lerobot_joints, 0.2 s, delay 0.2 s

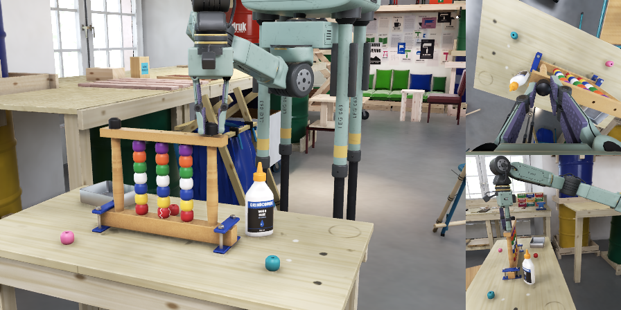R joints 23 109 -89 53 -75 103 8, 866 52 252, 0 -1 -100, 40 -92 0, 24. Torso joints 611. Camera 1732 501 414, -88 -41 -23, -42 91 0
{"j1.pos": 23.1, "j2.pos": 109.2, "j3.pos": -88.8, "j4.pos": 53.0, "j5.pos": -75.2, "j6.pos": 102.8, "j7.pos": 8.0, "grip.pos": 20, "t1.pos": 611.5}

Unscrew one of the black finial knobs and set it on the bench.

{"j1.pos": 22.5, "j2.pos": 107.8, "j3.pos": -86.1, "j4.pos": 51.9, "j5.pos": -77.9, "j6.pos": 104.1, "j7.pos": -48.8, "grip.pos": 0, "t1.pos": 611.5}
